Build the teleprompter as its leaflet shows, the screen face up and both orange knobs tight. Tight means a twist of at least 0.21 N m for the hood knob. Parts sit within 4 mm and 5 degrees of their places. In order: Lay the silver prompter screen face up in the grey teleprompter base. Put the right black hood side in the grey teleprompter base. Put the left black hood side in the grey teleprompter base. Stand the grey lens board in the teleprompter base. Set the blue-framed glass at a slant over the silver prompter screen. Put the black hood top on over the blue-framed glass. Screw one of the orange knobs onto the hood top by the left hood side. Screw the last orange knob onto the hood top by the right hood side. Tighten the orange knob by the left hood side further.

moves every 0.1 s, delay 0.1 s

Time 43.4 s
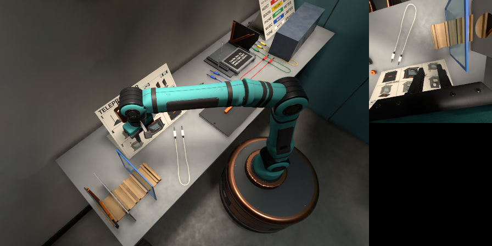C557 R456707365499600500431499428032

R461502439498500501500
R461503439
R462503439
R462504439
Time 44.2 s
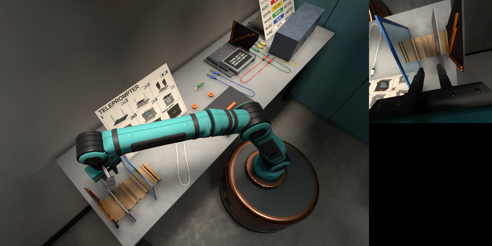C557 R429710325498600499431498428032

R469505449
R475504459
R485502475
R493500488
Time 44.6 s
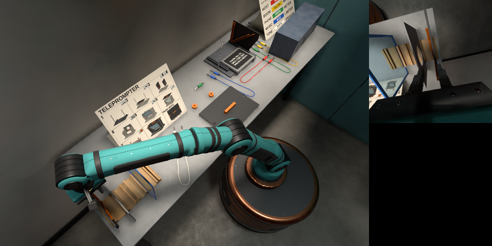C557 R418712308498600498431497428032

hold
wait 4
R502498501
R502498502
hold
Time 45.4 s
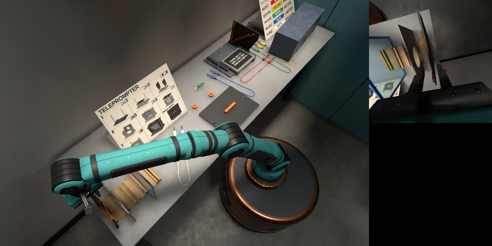C557 R417712306498600498431497428032

R502498502
hold
R502498501
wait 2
R501503500
R501510500
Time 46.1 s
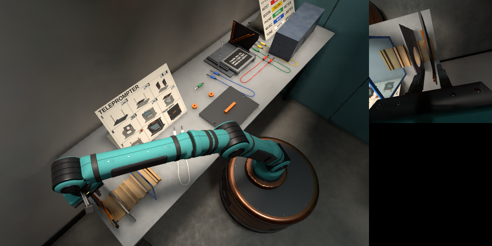C557 R417712307498600498431497428032

R500522499
R499531498
R498536497
R498536497
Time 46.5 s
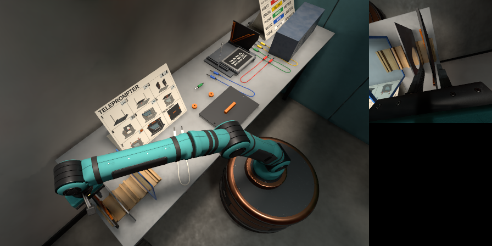C557 R417718307498600498431497428032

R499529498
R501519499
R501509500
R501502500499500501500
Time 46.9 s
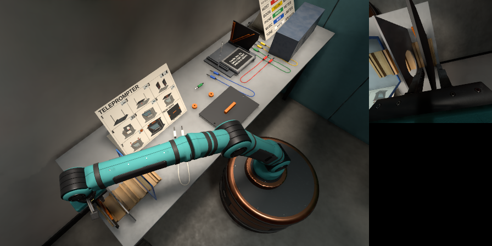C557 R416729306498600498431497428032

hold
R502499501500500500468
R502498501500500500500
hold
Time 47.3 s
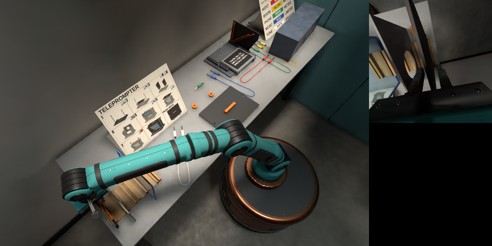C557 R416730306497600497431496428024

hold
hold
R501494500
R501490500
R502481501
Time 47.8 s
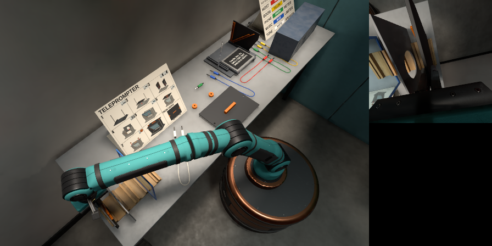C557 R416730306497600498431496428005

R502476501
R502474501
R502480501
R502487500
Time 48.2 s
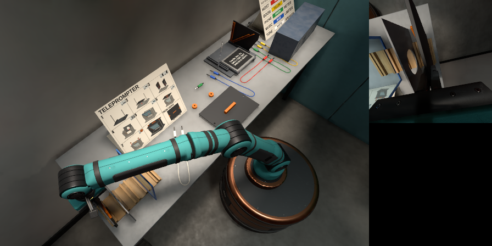C557 R416724306497600498431496428005

R502493501
hold
hold
hold
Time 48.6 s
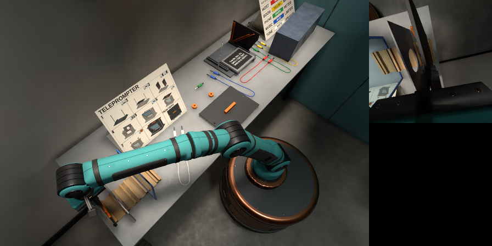C557 R416721306497600498431496428005

R511494492498500500500
R522489482497499500500
R537483471495498499500
R547479463494497499500
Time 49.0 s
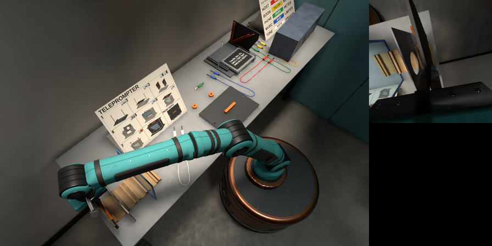C557 R420720303497600496431495428005

R553477460493497499500
R557477460492497499500
R560476462492497498500
R563477466492497498500
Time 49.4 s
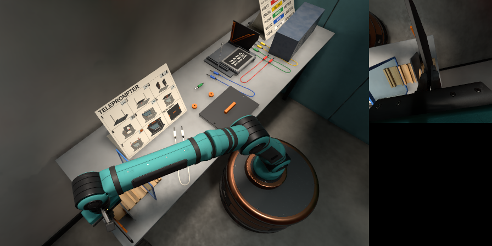C557 R437713290499599488433490426005

R566477474493498498500
R568478483493498498500
R569480498494499497500
R568483513495499498500
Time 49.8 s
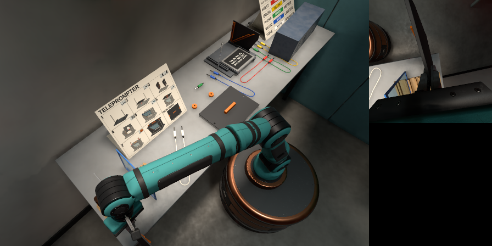C557 R458707281501598480435486425005

R564487529497500498500
R559490542
R552493551499501498500
R547496556500501498500
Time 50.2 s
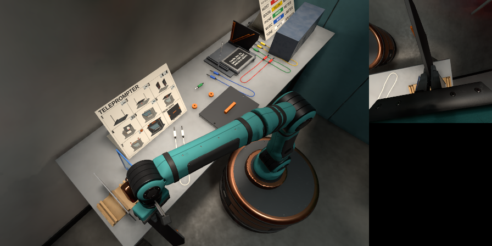C557 R478703290503597476435484426005

R543498559
R540499562502501499500
R538499563
R536499565502501499500
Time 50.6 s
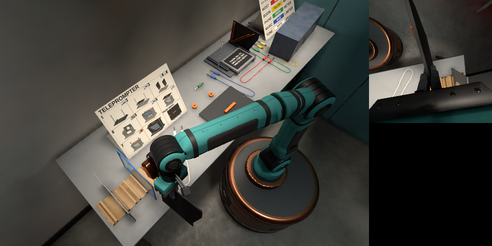C557 R492703310504597476434485427005

R535499565502501500500
R534500565503502500500
R533500565
R533500566
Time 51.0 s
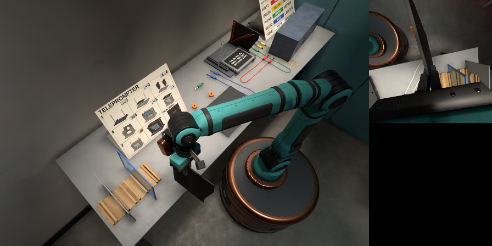C557 R504704331504598478433487427005

R532500567502501499500
R532499567502501499500
R531499567503502499500
R530499567
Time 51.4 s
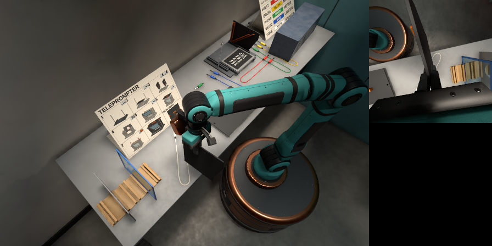C557 R514704352505598480431488428005

R530500568503502500500
R530500568
R530500568503501500500
R530500567
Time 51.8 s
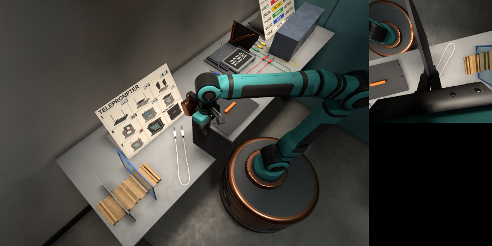C557 R524705375504598482430490429005

R530500567503501500500
R530500567
R530500567503502499500
R530500567
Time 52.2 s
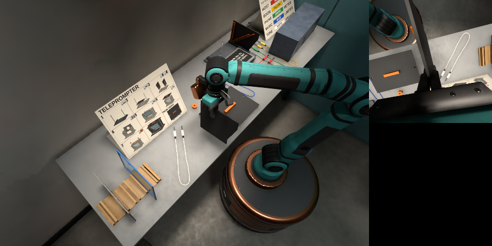C557 R534705396504599484429491430005

R530500567503502499500
R531500567
R532500567503502499500
R532501567503501499500
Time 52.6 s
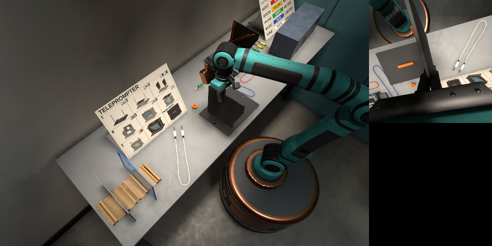C557 R544706418504599485428493431005

R533501567503501499500
R533501566503501499500
R533501566503502499500
R532501567503502499500
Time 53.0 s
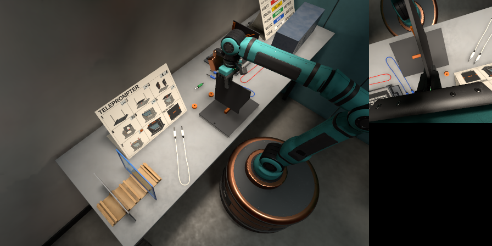C557 R555707440505599487427495432005

R531501567503501499500
R530501568503501499500
R528500568503501499500
R526500570503501499500
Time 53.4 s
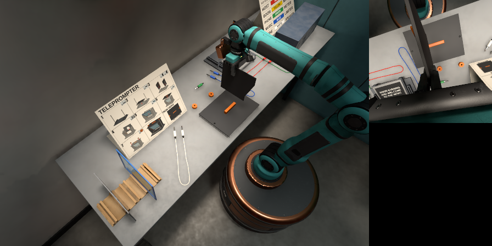C557 R565708462505599490426497433005

R523499571
R521499572502501499500
R517498572502501500500
R514498573503501500500
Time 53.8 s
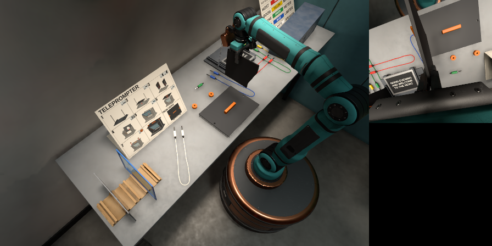C557 R573708484505600492425498434005

R509498573
R505499574503500500500
R499500574503499501500
R492502573
